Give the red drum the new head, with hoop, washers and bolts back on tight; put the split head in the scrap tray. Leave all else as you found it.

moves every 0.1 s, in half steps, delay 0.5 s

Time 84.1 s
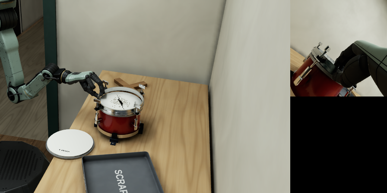C530 R464724641569565467563424483009t520542648i530571650m510570650r486552567e350765699

R501496501
R501496501497502494500
R501496501
hold
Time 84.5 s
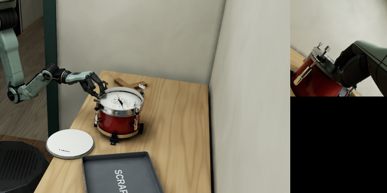C530 R464724641569565467563424483009t520542648i530571650m510570650r486552567e350765699

hold
hold
R500496500497500497500i498483493m497483489
hold
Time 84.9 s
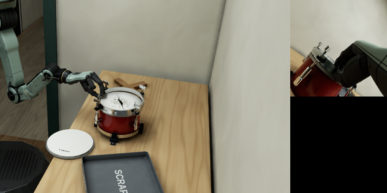C530 R464724641568564466562424482009t520542648i530571650m510570650r486552567e350765700

R499496501496498499500
hold
hold
R500498500496500499500
hold
